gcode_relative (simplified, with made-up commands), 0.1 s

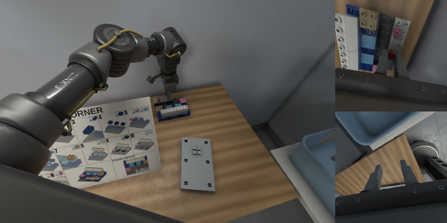R 419 -359 242, 0 0 -100, -97 -22 0, 42. L 661 160 64, 0 0 -100, 87 48 0, 14. Base. Head 15 52. Camera 123 20 644, 60 16 -79, 26 -97 0

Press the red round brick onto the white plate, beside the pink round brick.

T2 G91 G1 X0.6 Y-0.1 Z-1.7 A0.0 B0.0 C0.0 S0.0
